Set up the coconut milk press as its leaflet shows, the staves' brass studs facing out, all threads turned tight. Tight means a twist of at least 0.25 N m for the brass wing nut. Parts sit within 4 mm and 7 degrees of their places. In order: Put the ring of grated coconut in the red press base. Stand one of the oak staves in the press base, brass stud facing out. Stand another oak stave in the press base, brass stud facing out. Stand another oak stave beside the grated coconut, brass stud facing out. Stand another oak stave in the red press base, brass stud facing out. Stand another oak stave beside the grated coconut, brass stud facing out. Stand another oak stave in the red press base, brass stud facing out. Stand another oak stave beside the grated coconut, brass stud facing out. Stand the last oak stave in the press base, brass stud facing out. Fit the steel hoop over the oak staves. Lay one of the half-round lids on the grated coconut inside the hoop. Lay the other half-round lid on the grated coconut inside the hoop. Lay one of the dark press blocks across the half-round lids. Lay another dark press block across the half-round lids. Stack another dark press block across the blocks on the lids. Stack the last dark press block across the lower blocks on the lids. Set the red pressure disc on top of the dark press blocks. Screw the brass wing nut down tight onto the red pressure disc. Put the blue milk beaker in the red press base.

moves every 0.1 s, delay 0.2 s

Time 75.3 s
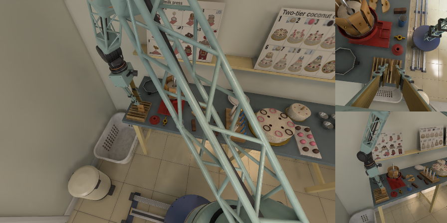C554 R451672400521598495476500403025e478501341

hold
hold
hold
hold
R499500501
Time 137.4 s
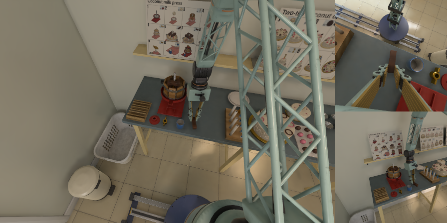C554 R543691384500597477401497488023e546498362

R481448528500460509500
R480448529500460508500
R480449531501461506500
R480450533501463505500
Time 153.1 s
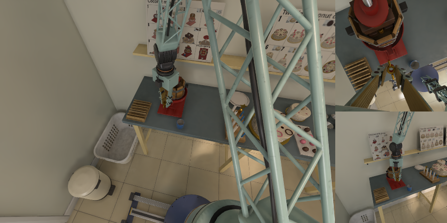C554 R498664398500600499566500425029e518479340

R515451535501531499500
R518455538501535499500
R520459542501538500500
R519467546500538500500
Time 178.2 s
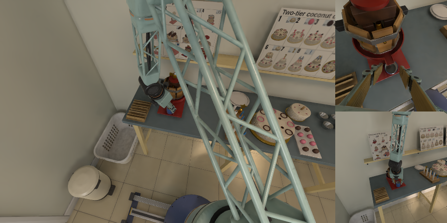C554 R501686399527591531573501432066e494494344

R494458472499501500512
R496456469
R497458470
R497468477499500499500
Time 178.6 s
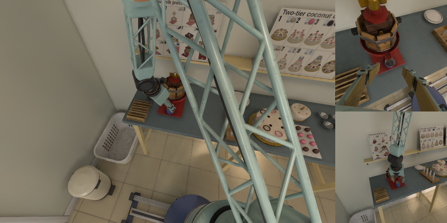C554 R498670390527591531573501432090e495479329

R498479485
R499489491
hold
hold
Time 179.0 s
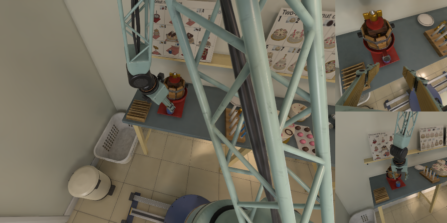C554 R497657381527591531574501432090e497470319

hold
hold
hold
hold
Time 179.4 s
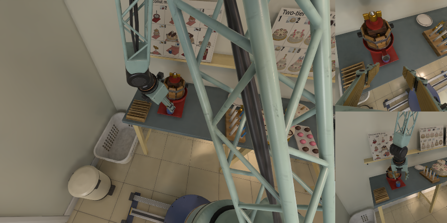C554 R497657381528591530573500432090e497470319

hold
hold
hold
hold
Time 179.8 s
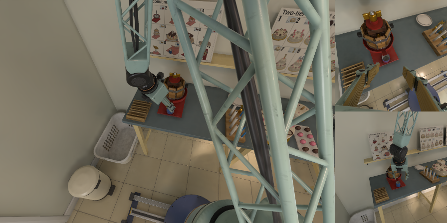C554 R497657381528591530573500432090e497470319

hold
hold
hold
hold
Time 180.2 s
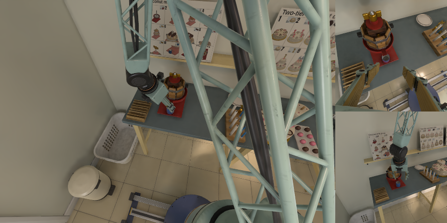C554 R497657381528591530573500432090e497470319

done
